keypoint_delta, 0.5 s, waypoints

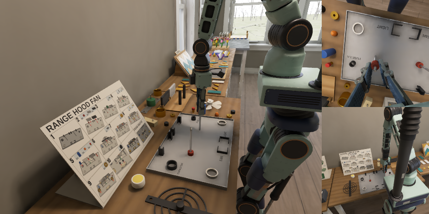R 160 415 817, 1 100 1, 9 1 -100, 21. Base. Camera 535, -2 44 90, 100 5 0

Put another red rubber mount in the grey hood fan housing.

R501573499500500495499500506 B500500500
